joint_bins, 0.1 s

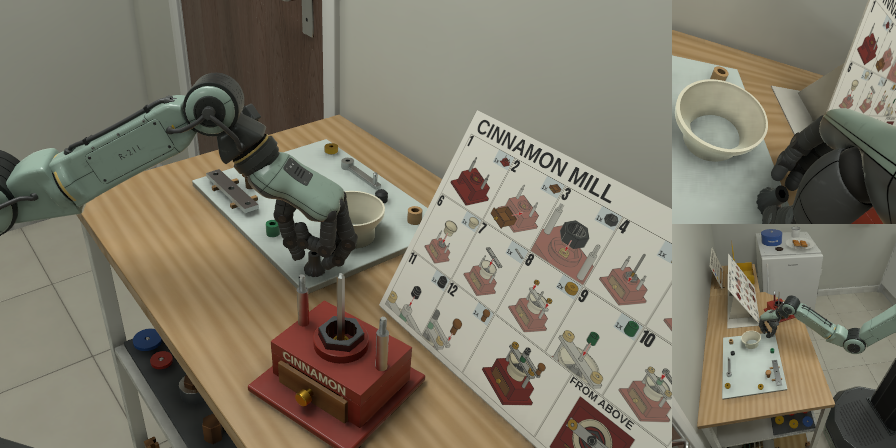R joints 37 27 90 -11 -81 16, 594 -416 47, 0 0 -100, 57 -82 0, 28, tips 20 33 148, 30 80 150, 8 80 150, -13 49 80. Torso joints 588. Base. Camera 47 -1087 668, 55 63 -55, 75 -66 0

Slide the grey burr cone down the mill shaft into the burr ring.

128 128 128 128 128 128 44 128 130 128 128 126 128 128 126 128 128 128 128 128 128 128 128
